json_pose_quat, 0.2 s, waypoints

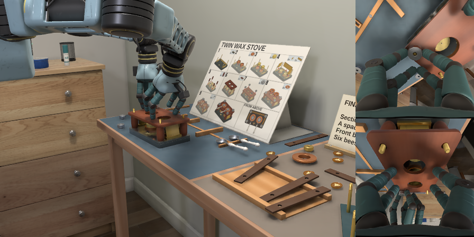R 439 -169 911, -2 46 -89, -100 -5 0, 60, tips 18 -38 131, 19 38 131, -19 37 131, -19 -38 131. L 459 -51 902, 0 0 -100, -69 -72 0, 21, tips 18 19 131, 19 -18 130, -19 -3 130, -19 12 130. Base. Camera -62 -1103 1179, 49 83 -27, 85 -52 -3
{"right": {"position": [0.439, -0.169, 0.911], "rotation": [0.165, -0.702, 0.671, 0.173], "gripper": 0.060, "thumb": [0.018, -0.038, 0.131], "index": [0.019, 0.038, 0.131], "middle": [-0.019, 0.037, 0.131], "ring": [-0.019, -0.038, 0.131]}, "left": {"position": [0.459, -0.051, 0.902], "rotation": [0.001, -0.928, 0.374, 0.001], "gripper": 0.021, "thumb": [0.018, 0.019, 0.131], "index": [0.019, -0.018, 0.130], "middle": [-0.019, -0.003, 0.130], "ring": [-0.019, 0.012, 0.130]}, "base": [0.000, 0.000, 0.000]}

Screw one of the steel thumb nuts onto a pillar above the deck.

{"right": {"position": [0.437, -0.167, 0.894], "rotation": [0.170, -0.701, 0.669, 0.180], "gripper": 0.058, "thumb": [0.020, -0.036, 0.131], "index": [0.019, 0.037, 0.133], "middle": [-0.019, 0.038, 0.132]}, "left": {"position": [0.461, -0.052, 0.900], "rotation": [0.002, -0.928, 0.373, 0.002], "gripper": 0.002, "thumb": [0.018, -0.011, 0.114], "index": [0.019, 0.024, 0.102], "middle": [-0.019, 0.032, 0.098], "ring": [-0.019, -0.028, 0.099]}}
